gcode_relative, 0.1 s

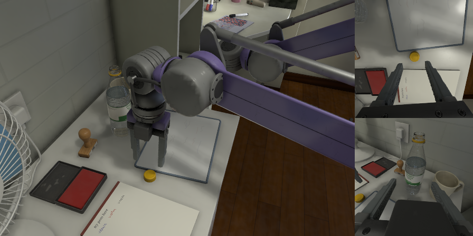R 724 -224 133, 80 45 -41, 49 -87 0, 80. L 654 -49 76, 5 -1 -100, -100 -4 -5, 50. Camera 460 349 564, 23 -73 -64, -95 -32 3

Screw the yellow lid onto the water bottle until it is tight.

T1 G91 G1 X8.5 Y4.1 Z-3.6
T2 G91 G1 X-0.2 Y-0.6 Z-6.4 A0.0 B0.0 C0.0 S46.0
